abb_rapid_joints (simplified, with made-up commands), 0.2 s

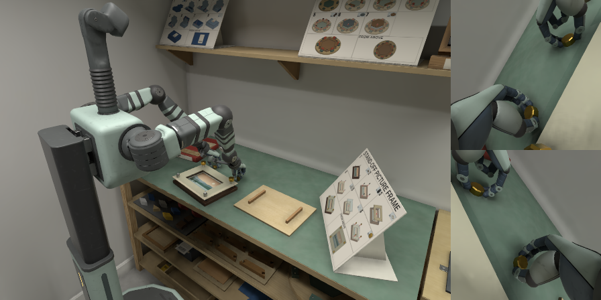R joints 101 0 24 77 14 13 -17, 602 -67 872, 0 0 -100, 97 23 0, 19, tips 13 25 104, 20 56 105, 5 56 104, -8 34 54. L joints 101 8 26 80 12 14 -28, 600 104 872, 0 1 -100, -96 27 0, 19, tips 13 -25 103, 20 -57 105, 5 -57 104, -8 -34 53. Torso joints 826. Base. Camera -276 -909 1617, 62 65 -43, 72 -69 -1
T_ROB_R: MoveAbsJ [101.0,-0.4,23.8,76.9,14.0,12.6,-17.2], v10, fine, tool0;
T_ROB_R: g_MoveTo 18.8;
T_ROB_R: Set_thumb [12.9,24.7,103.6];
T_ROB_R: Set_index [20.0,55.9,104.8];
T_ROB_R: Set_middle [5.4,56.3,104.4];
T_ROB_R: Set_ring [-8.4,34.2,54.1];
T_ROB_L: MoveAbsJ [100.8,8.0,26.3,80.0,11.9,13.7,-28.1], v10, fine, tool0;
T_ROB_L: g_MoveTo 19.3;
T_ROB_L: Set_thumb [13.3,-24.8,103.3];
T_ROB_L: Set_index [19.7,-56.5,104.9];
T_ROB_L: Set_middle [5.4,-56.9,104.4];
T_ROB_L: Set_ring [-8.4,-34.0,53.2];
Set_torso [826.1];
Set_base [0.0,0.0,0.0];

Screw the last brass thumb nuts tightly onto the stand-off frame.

T_ROB_R: MoveAbsJ [101.3,-0.4,23.8,77.3,14.0,12.8,-17.1], v10, fine, tool0;
T_ROB_R: g_MoveTo 3.8;
T_ROB_R: Set_thumb [13.8,38.7,99.0];
T_ROB_R: Set_index [18.8,47.5,103.0];
T_ROB_R: Set_middle [5.3,49.2,102.1];
T_ROB_R: Set_ring [-8.4,34.2,52.5];
T_ROB_L: MoveAbsJ [101.2,8.1,26.3,80.5,11.9,13.9,-28.0], v10, fine, tool0;
T_ROB_L: g_MoveTo 3.5;
T_ROB_L: Set_thumb [14.0,-37.9,99.2];
T_ROB_L: Set_index [18.7,-48.2,102.8];
T_ROB_L: Set_middle [4.5,-49.9,102.1];
T_ROB_L: Set_ring [-8.4,-34.0,52.1];
Set_base [0.1,0.0,0.0];
